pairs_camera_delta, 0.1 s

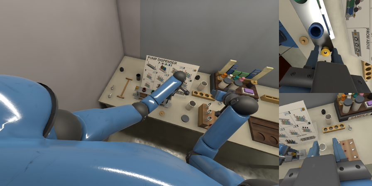R 452 3 620, 25 -20 95, 94 29 -18, 40. L 238 22 828, 0 52 85, 76 -55 34, 38. Base. Head 18 58. Camera 1653, 0 -53 -85

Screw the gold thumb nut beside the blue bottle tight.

R: position x=+0 y=+0 z=+0 | L: position x=+0 y=-1 z=+0 rotation rx=+0.0 ry=-14.8 rz=-24.9 | base forward=+0 left=+0 turn_left=+0.0 | head pan=-0.1 tilt=+0.0
